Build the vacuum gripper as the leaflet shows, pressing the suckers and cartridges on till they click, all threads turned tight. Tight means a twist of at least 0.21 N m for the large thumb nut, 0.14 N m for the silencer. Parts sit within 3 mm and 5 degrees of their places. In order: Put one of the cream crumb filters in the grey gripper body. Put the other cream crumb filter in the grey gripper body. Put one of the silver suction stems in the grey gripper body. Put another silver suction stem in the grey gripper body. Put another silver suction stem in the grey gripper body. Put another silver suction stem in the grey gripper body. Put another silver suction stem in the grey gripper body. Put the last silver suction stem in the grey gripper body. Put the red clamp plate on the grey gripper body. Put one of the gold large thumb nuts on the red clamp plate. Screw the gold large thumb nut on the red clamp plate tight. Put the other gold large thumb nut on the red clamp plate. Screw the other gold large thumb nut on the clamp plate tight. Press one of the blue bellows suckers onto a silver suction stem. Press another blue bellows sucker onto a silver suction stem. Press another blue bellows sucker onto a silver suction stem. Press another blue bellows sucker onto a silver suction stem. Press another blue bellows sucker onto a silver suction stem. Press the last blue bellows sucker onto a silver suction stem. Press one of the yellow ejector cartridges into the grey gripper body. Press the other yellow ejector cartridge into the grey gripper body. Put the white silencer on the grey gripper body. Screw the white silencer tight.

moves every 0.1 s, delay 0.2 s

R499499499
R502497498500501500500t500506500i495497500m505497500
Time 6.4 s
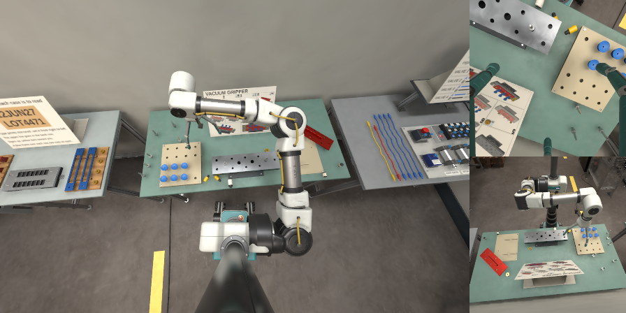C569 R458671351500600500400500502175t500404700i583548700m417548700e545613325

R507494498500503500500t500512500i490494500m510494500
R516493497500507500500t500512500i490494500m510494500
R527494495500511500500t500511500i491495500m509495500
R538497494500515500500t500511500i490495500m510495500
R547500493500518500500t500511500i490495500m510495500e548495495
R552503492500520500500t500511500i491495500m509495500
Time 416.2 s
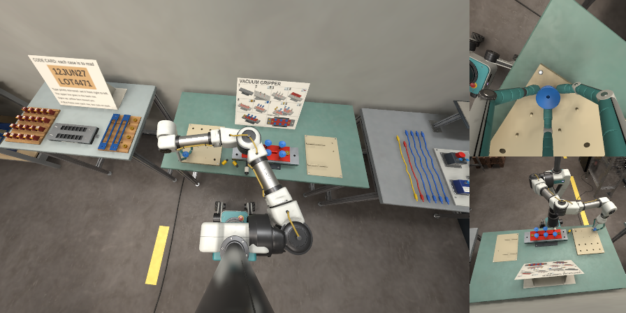C569 R425726342500600500504500600032t500478700i520512700m481512700e515648326

hold
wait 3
R501499499
hold
hold
hold
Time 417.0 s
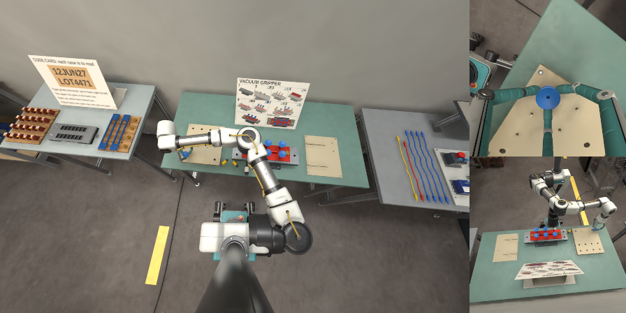C569 R425726342500600500504500600030t500479698i519511699m482511699e515648326

hold
R500491499
R501483499
R506474499
R514470498
R529467498
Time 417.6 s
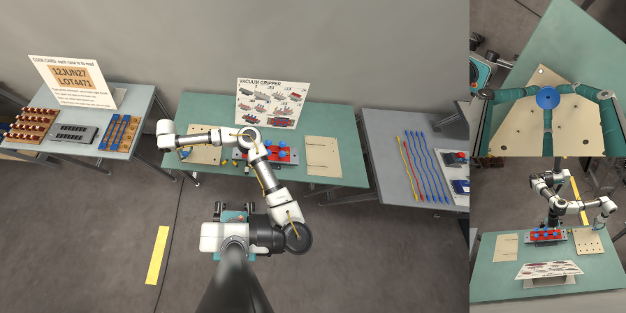C569 R425723342500600500504500600030t500479698i519511699m482511699e516647326

R544467497
R556469496e556483513
R563470496e562483511
R566473495499499499500e563485508
R567474495e565486504
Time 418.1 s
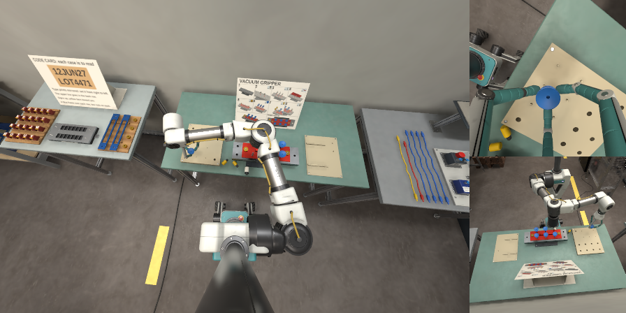C569 R439711342499600500504500600030t500479698i519511699m482511699e529641330

R567477495499499499500e564490501
R567478495e566490497
R568480495e565493494
R568481495e566493490
R568483495500499499500e565496487
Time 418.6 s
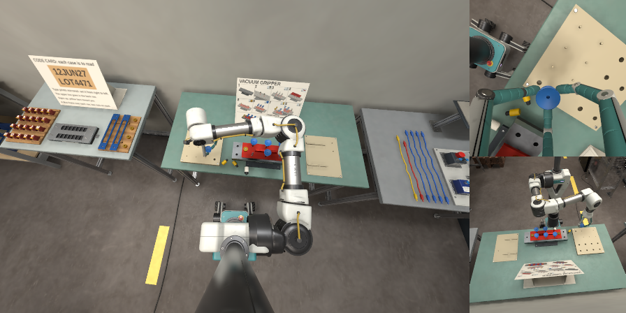C569 R466701340499600500503500600030t500479698i519511699m482511699e555636332

R568484495e565497483
R568485494e564497479
R568485495499499499500i485489495
R568488494
R568491495
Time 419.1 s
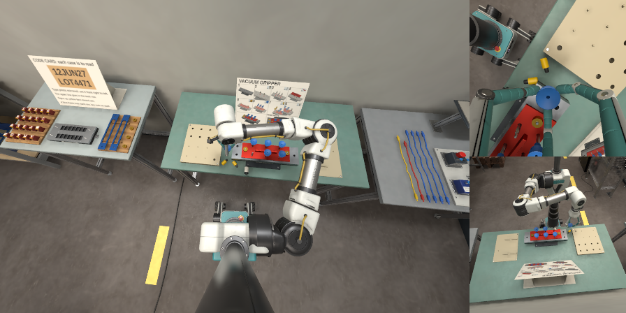C569 R494695339499600501502499600029t500479698i519511699m482511699e582633326

R565496495
R559500496
R545506496
R530509497500499499500
R515508498
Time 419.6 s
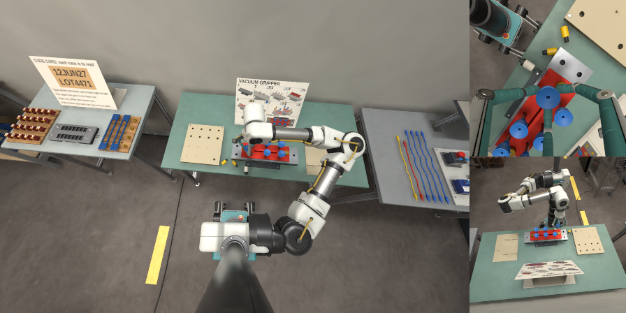C569 R520693338499600500501500600030t500479698i519510699m482511699e605636314

hold
hold
hold
hold
hold
hold
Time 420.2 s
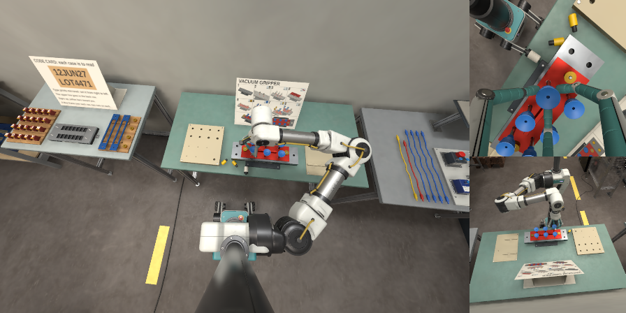C569 R526696337500600500500500600030t500479698i519510699m482511699e611638310

R498499499
R497499499t500511497i484490494m514491495
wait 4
R500503499501500500500
R500506499502500500500
R500509499
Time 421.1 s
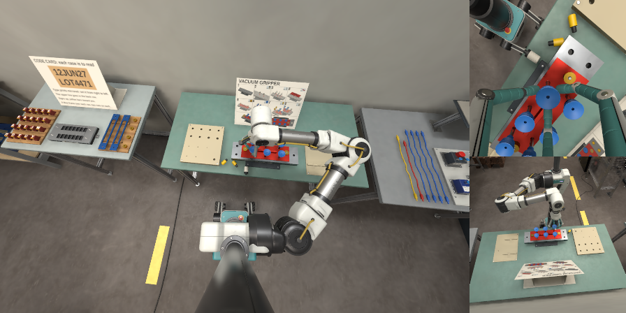C569 R525696337500600500500500600030t500479698i519510699m482511699e611638310

R499509498
R499508499
R499507499
hold
hold
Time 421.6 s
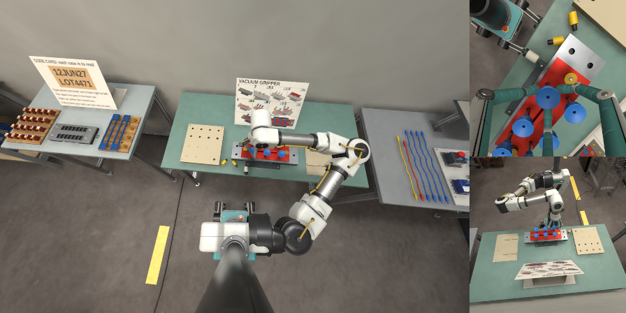C569 R525699337500600502500498600030t500479698i519510699m482511699e612640310

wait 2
R499503499t500519494i474484489m524485490
R499508499t500529489i462478481m536478482
R499511499i462477480m537478481
R499512499
R499511498m536479482
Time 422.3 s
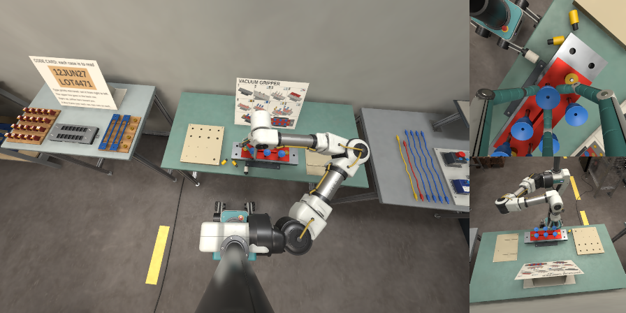C569 R526701338500600502500498600028t500479698i518510698m482510698e612641310

Rm536479483
Rt500529489i463479483
hold
hold
R499505499
R499501499
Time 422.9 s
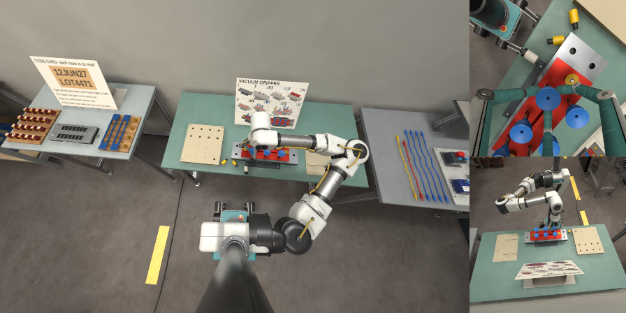C569 R525702338500600502500498600027t500481697i518511697m483510697e612642311

R499498499
R499495499
R499495498
Re503496497
hold
hold
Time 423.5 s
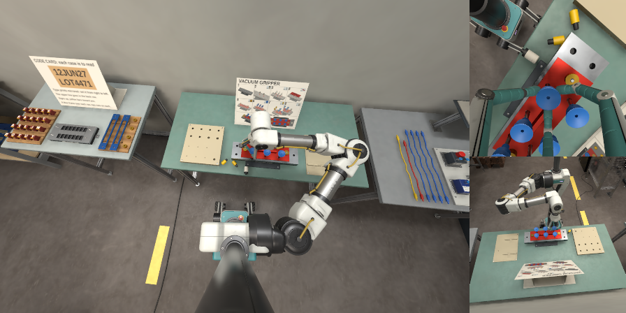C569 R526702337500600501500499600027t500480697i518511698m483510698e612642310

hold
R499496499i462477481m537478481
Rt500515496i480488493m519488493
Rt500501500i500500501m500500501
Rt500499500i501501500m499501500
Rt500499499
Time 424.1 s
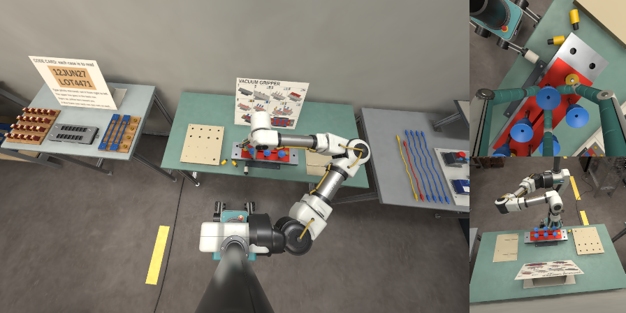C569 R525702337500600502500498600028t500480697i518511698m483511698e612641309

Rt500499499i501501499m499501499
Rt500498499i501501499m498501499
Rt500498500i502501500
hold
Rt500499501m498501501
Rt500498501i502500500m497501501
Rt500497501m497501501
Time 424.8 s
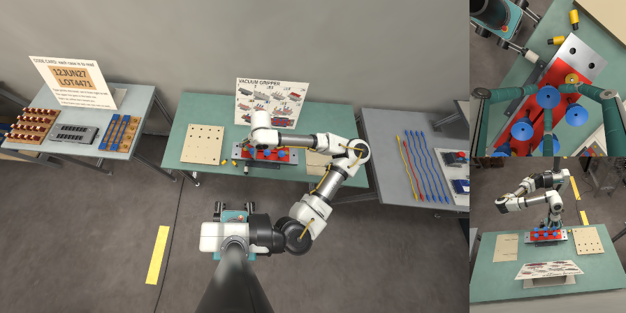C569 R526701337500600502500498600039t500475698i523514699m477514699e612640310

Ri502501501
Rt500498501
hold
R499498499t500501501i498499500m501499501
R499491499t500504501i496497500m503498501
R497483498500501500500t500505500i496497500m504498500
R491476495500504501500t500511497i486492496m514492496
R484474491499508501500t500522492i472484489m527484489
R473478486499513502500t500499500i499500500m501499500
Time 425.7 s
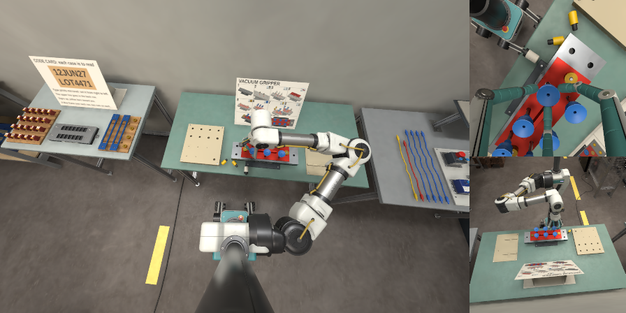C569 R525698337500600502501498600037t500476700i522513700m478513700e612640310

R463485482498517503500t500491503i511506504
R456494480497520504500
R453501480497522504500
R453508481496523504500e474495516
R452515483496524504500
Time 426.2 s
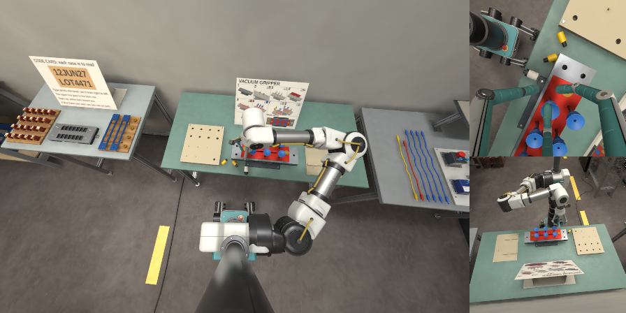C569 R513692332496600500521501598032t500477699i520511699m481511699e605634314

R453523486495524504500
R453531491495523504500
R457541498496522504500
R462549506496519504500
R472552513497515503500
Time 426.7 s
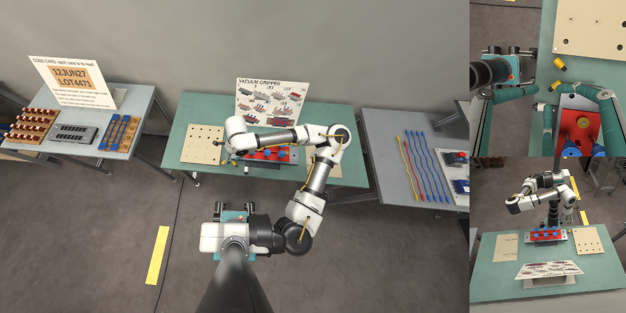C569 R494700325491600496552508585033t500477699i520512700m480511699e593633321

R481550517498510502500
R490541517
R495530513
R498517508501501501500
hold
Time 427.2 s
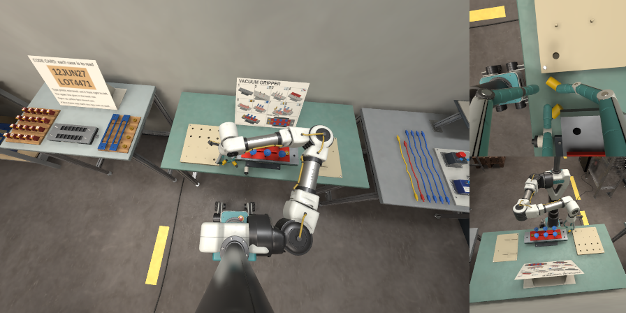C569 R485719331487599493565513575033t500477699i520512700m480511699e585645326

hold
hold
R499500499
hold
R499503499
R498509498
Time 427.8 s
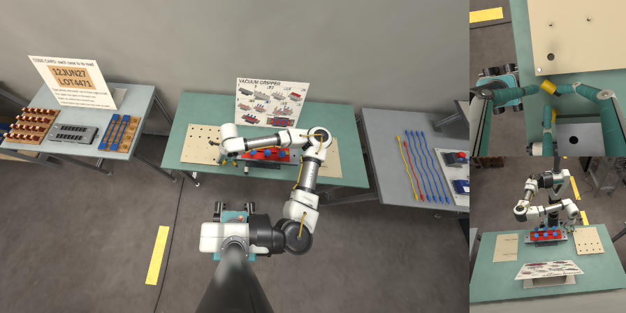C569 R485722332486599494565513574033t500477699i520512700m480511699e585648326

R497517498
R496525497
R495526498e497513501
R496523497
R496515498
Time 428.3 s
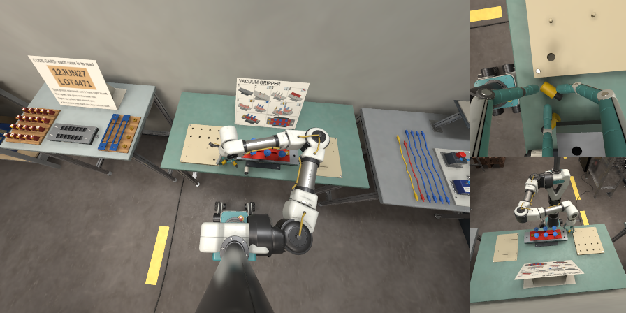C569 R484728332487599494565513574033t500477699i520512700m480511699e585651326

R498509498
hold
hold
Rt500504500i496498500m504498500
hold
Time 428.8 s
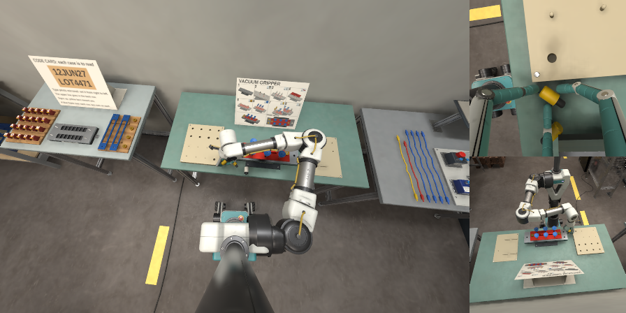C569 R483734332486599494565513574033t500477699i520512700m480511699e584654327

Rt500504500i496498500m505498500
Rt500504500i496497500m504498500
Rt500504500i495497500m501500500
Rt500501500i497499499m503499499
Rt500505498i493496497m508495497
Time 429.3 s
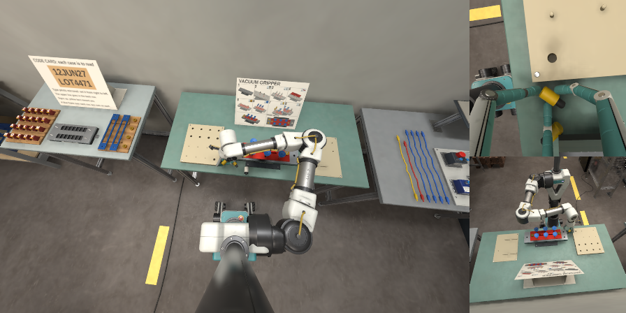C569 R483734332486599494565513574024t500481700i516509700m484509700e584654327

Rt500509497i488494495m514492495
Rt500507497i490495496m511494496
Rm510496497
Ri490494496m510498497
Rt500505499i489494496
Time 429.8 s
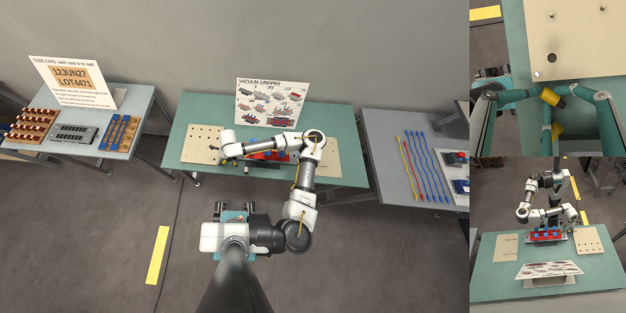C569 R483734332486599494565513574020t500484698i515509699m485507699e584654327

Rm511497497
hold
R499498499t500506498i488494496
R499492499m512497496
R499483500i487493496
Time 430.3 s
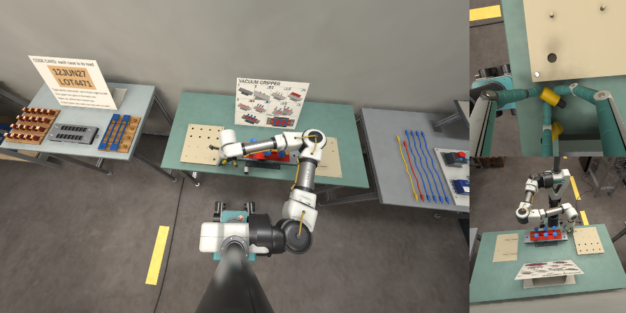C569 R483734332486599494565513574020t500484699i516509699m486507699e584654327

R500471500m513497496
R501460501i486493495
R503448503500501499500
R505439506500503499500
R510435512500504499500t500506499i485493495m513496496e509464493
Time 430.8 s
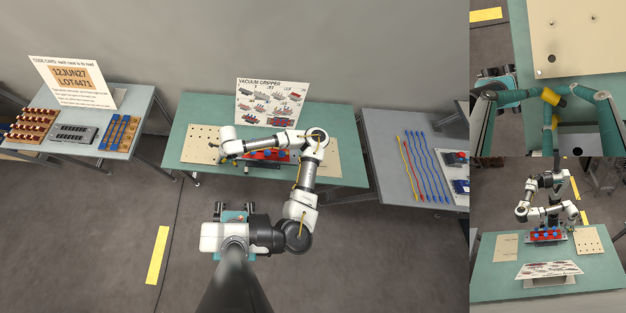C569 R484725332486599494565513574020t500484698i516509699m486508699e584650327

R516436518500506500500t500507498m514496495e513466490
R525444527499508500500i484492494e520471487
R532455535499511500500
R538472543500513499500
R542486548500515499500
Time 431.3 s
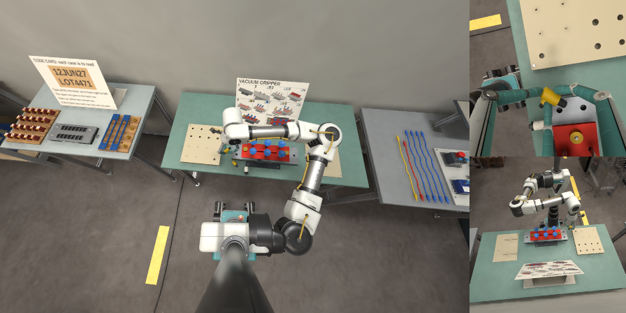C569 R490701340486599495571513569020t500485698i516509699m486508699e588637324

R544501549500515499500
R544513549500515499500
R543524547500515500500
R541531546501514500500i484493494
R538538543501513500500
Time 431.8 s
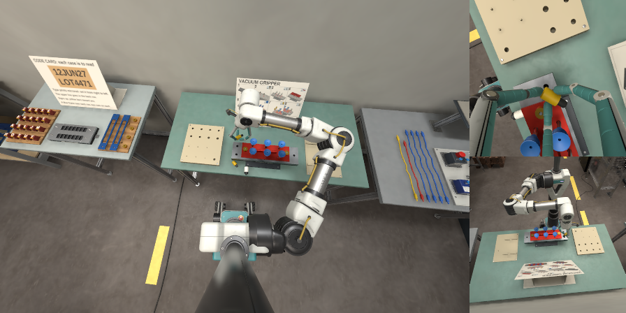C569 R507698359486599497584513553020t500485698i516509699m486508699e597636319

R536542540501512499500e512521495
R532548536501511499500e508522497
R529551532501510499500
R522549524501508500500
R515544516501506500500
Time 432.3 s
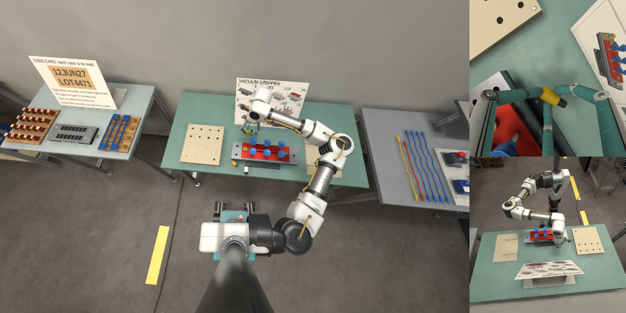C569 R522715376486599500592514538020t500485698i516509699m486508699e602645317

R508534508t500505498i484494494m515496495
R503524503
R500517501
R500514500
R499509499
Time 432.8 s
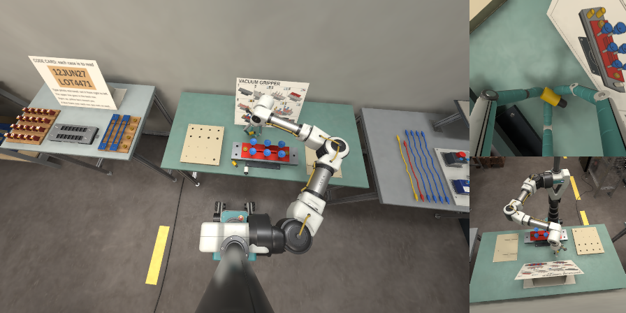C569 R527730382485599501594513532020t500485698i516509699m486508699e603653317

hold
hold
R499499499
hold
hold
Rt500502500i492497498m508498498
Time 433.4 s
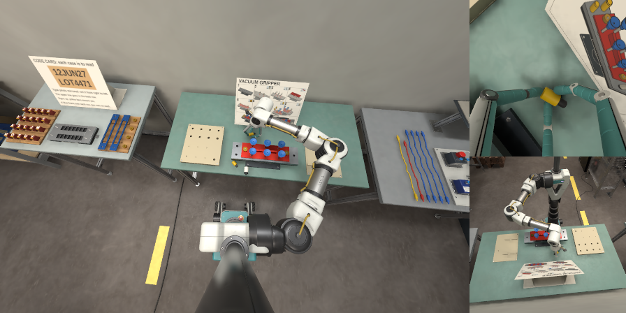C569 R527734382486599501594513532020t500485698i516509699m486508699e603655317

Rt500499500i500500501m500500501
Ri501500500m499501500
Rt500498500i501501500m499501500
Rt500498500i501501499m499501499
Rt500497500i502501500m498501500
Rt500494501i504503500m494504500
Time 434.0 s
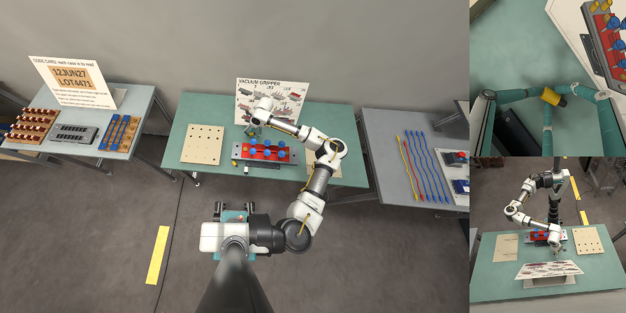C569 R527734382486599501594513532024t500483698i518510700m484509699e603655317

Rt500494501m494504500
Rt500495501i503502500m495503500
hold
R499496499t500498500
R500490499
R500482499
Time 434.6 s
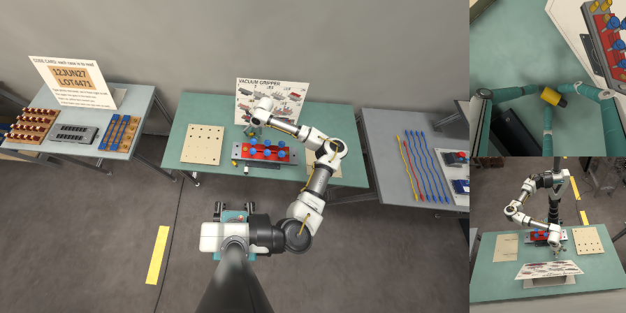C569 R527734382486599501594513532038t500475699i522513700m478513699e603655317

R501475499e502487499
R501473498
R501474498
R500480498
hold
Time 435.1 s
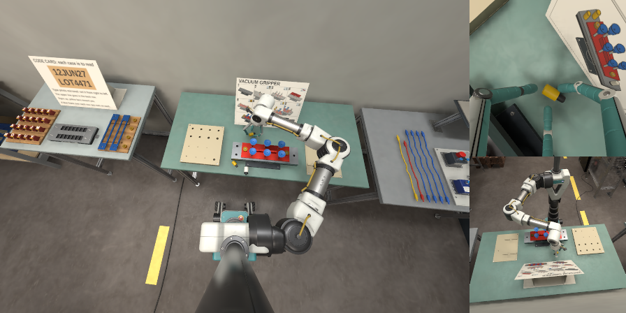C569 R528727382485599502594513532039t500474699i522513700m478513699e604651316

R499494499
hold
hold
hold
R499498499501497499500t500501500i497498499m502498500
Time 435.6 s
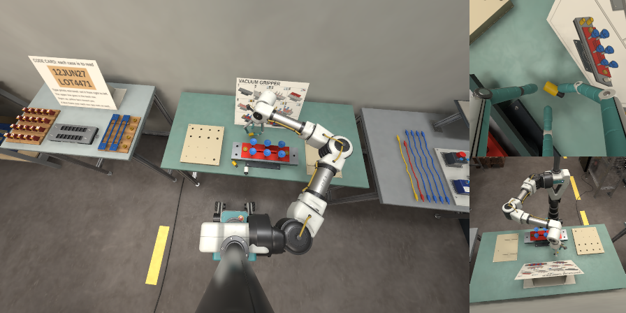C569 R528722382486599501594513532039t500474699i522513700m478513699e604649316

R498498499501494498500t500506499i491495498m508495498
R497498499502489496500t500501500i497498500m502499500
R495498499502484495500i503502501m498501501
R495499499502480493500t500497501
R495499499502478492500
R495499499502477492500
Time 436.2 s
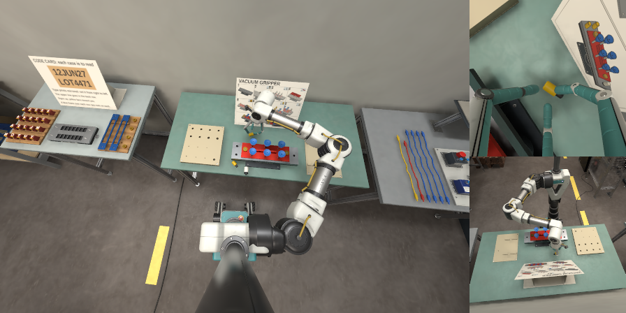C569 R528722382489599502591510541032t500476699i518511699m481511699e602649317

R494499499502476492500e486495508
R495500499501476492500e487494507
R494500499501476491500
R494499499500476491500
R494499499499475491500
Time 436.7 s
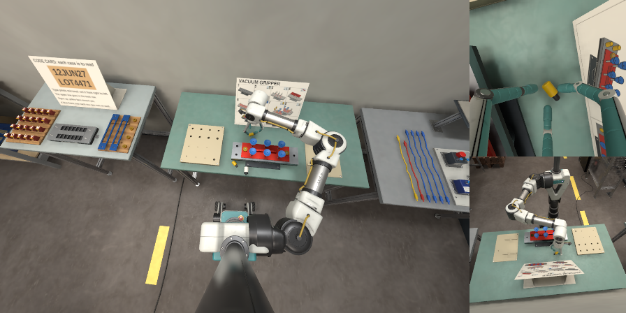C569 R527722382499600502573500568038t500474699i522513700m478512700e597647320

R494499499499475492500
R495500499498476492500
R495500499498476492500
R495500498497476491500
R494500498497476491500
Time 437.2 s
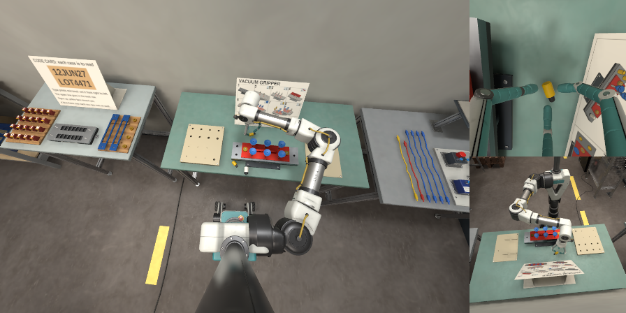C569 R525722382510600503545493589038t500474699i522513700m478512700e591645323

R494500499497476491500e482496507
R494500499496477491500e484495505
R495500499495477491500
R495500499495477491500
R495500499494477492500
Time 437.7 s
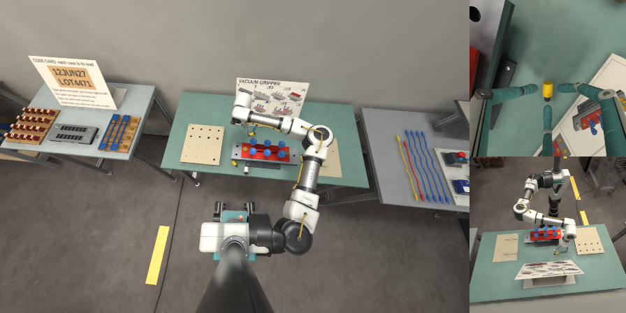C569 R524723382520598503513494599038t500474699i522513700m478512700e584644326

R494500499494476492500
R495500498493477491500
R494500499493477491500
R495500499492477491500
R494501499492477491500
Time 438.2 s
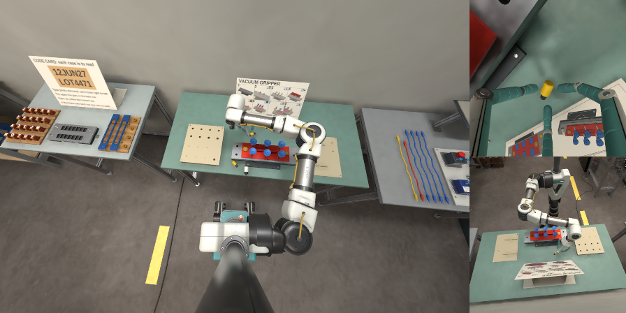C569 R524724382531595504480503598038t500474699i522513700m478512700e577644329

R495501499492478491500e482498504
R495501499491478491500e480496504
R495500499490478491500e479496504
R494501498490478491500e477490503
R494500499490479491500e477488502
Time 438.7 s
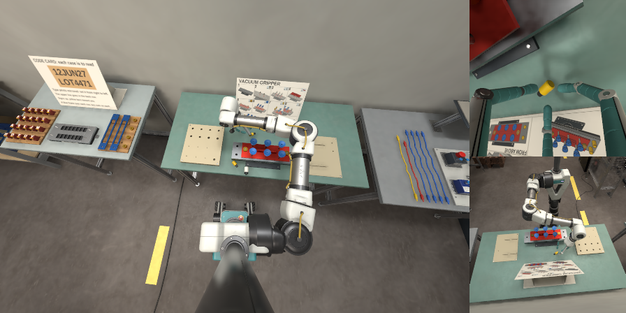C569 R523724382541591504452518586038t500474699i522513700m478512700e570643330

R495500499489479491500e477491502
R495501498488479491500e479497502
R495501499488479491500e478498502
R495501499488479491500e475492501
R495500499487480491500e475492500
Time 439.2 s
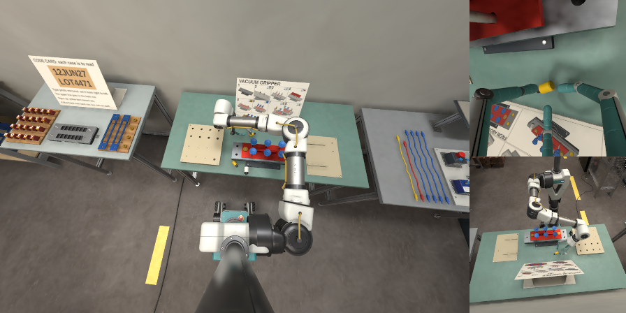C569 R522724382551586505432537564038t500474699i522513700m478512700e561639331

R495500499487480491500e477495500
R495501499486481491500
R495501499486481491500
R495501499485481491500
R495501498485481491500
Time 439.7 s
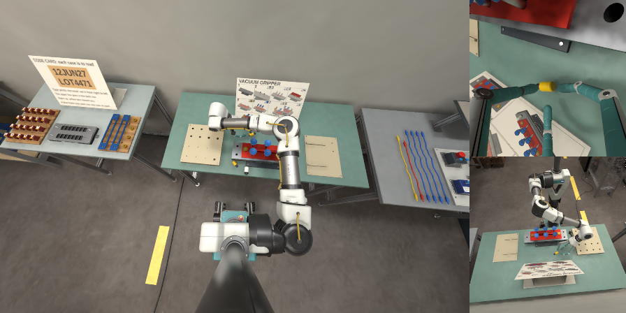C569 R521725382560580505424555534038t500474699i522513700m478512700e552637332

R496501499485482491500
R495502499485482491500e476503499
R496502499485484491500e474498497
R496501498486485492500e475499498
R497501498488488493500e481502498
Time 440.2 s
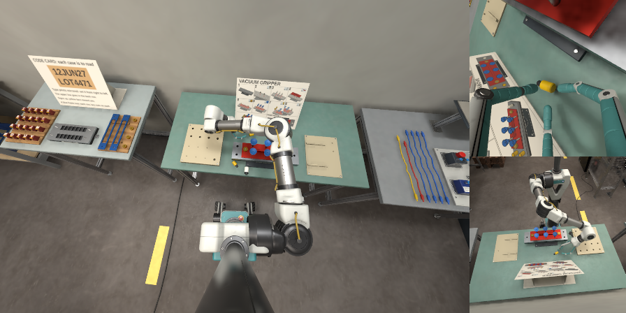C569 R520725382568573505426568501038t500474699i522513700m478512700e544639332

R498501499491491495500
hold
hold
hold
hold
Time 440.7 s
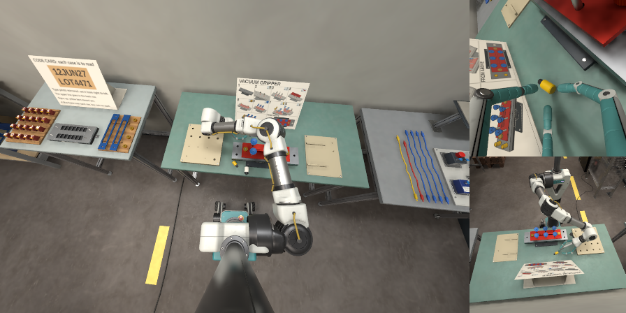C569 R520726382573568506434572479038t500474699i522513700m478512700e537639331

R504503499500499500500
R510508499
R516514500
R520518500
R518517500
R514513500
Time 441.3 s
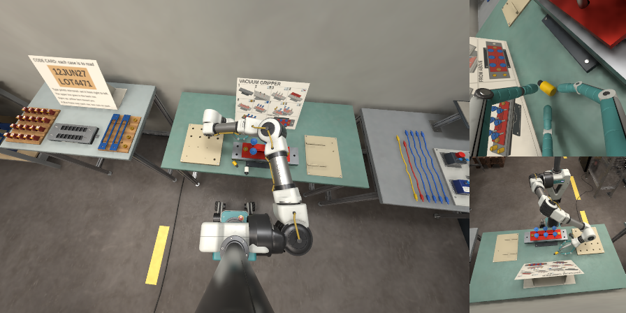C569 R522728382573568506435573478038t500474699i522513700m478512700e539640332

R508507500
hold
R501501499m499502500
Rt500503500i498498500m502501500
Rt500508500i493496500m507498501
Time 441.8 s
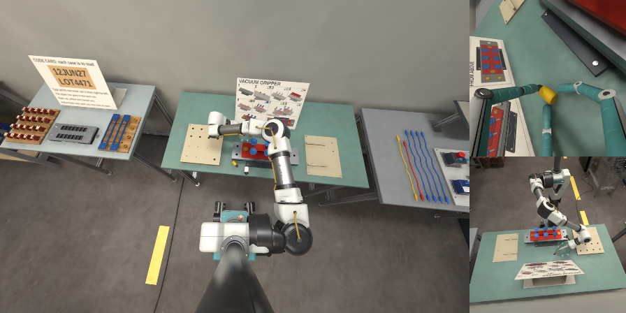C569 R528733383573568506435573478036t500474699i522513700m479510699e543642332

Rt500512500i490494500m509497501
Rt500502499i497498499m502500500
Rt500504498i493496497m507497497
Rt500507497i488494495m512494495
Rt500510497i487493495m513493495
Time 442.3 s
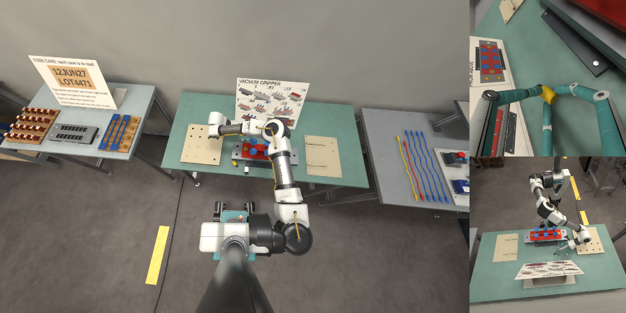C569 R528734383573568506435572478022t500483700i517509700m485508700e543642332

Rt500507498i487494496
Rm513495495
hold
Ri488495496
hold
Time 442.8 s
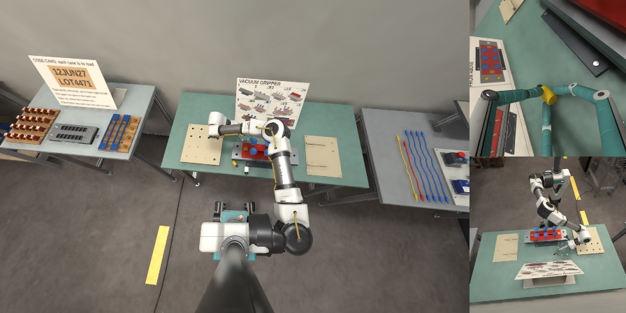C569 R528734383573568506435572478019t500485698i515507698m485506699e543642332

hold
R499491499
R498482498498499502500
R496473495494498505500e510481498
R494469491490496509500i486496496m514496496e517476497
R492468488486494513500
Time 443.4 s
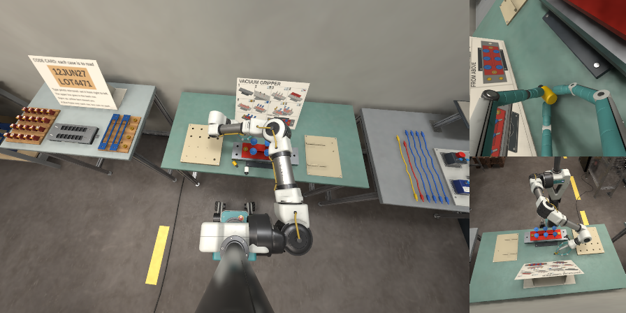C569 R528731382573569506434572476018t500487697i515507698m486506698e544641332

R491469487484493515500
R491470486483492517500t500504499
R490472486483492518500
R490473486483491518500m515496495
R490475486484491518500i486496496
